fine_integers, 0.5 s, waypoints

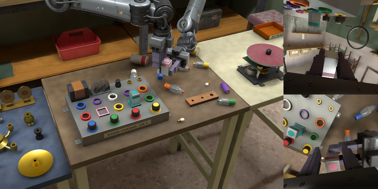R 226 52 193, -1 0 -100, -63 78 1, 50. L 247 74 156, 61 -79 -5, 79 62 0, 30. Base. Camera 1131 -442 880, -70 32 -64, 41 91 2
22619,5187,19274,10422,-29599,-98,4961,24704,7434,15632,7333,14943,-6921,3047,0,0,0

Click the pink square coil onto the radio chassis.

24868,7221,19004,10331,-29682,-89,961,24793,7263,15775,7058,14498,-7116,2049,-4,8,0
